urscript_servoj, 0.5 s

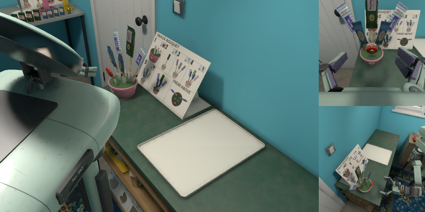R joints -81 56 41 104 84 78 29, 737 247 224, 78 -53 -33, -56 -83 0, 119. Torso joints 591. Base. Camera -305 -457 923, 75 26 -61, 33 -94 0
servoj([-1.4131, 0.9764, 0.7079, 1.8122, 1.4646, 1.3587, 0.4976])
rq_move(1)
set_torso([0.591])
set_base([0.000, 0.000, 0.0000])

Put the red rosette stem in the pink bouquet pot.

halt
